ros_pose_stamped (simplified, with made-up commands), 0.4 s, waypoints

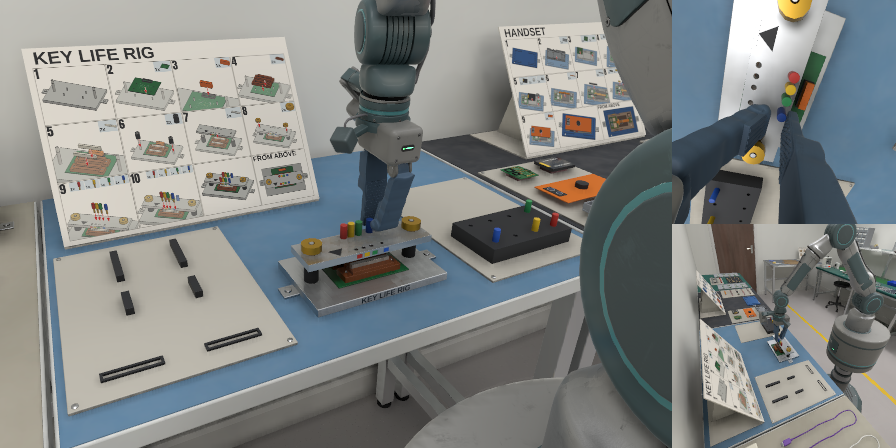R 550 59 68, 4 2 -100, 93 36 4, 17. Base. Camera -105 198 396, 88 -11 -45, -12 -99 2
pose: {position: {x: 0.5501, y: 0.0594, z: 0.0685}, orientation: {x: 0.566, y: 0.824, z: 0.018, w: 0.011}}
gripper: {position: 0.0166}
base: {forward: 0.0000, left: 0.0000, turn_left: 0.000}

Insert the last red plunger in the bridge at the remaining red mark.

pose: {position: {x: 0.5584, y: 0.0163, z: 0.0989}, orientation: {x: 0.566, y: 0.824, z: 0.018, w: 0.011}}
gripper: {position: 0.0196}
base: {forward: 0.0000, left: -0.0001, turn_left: 0.000}
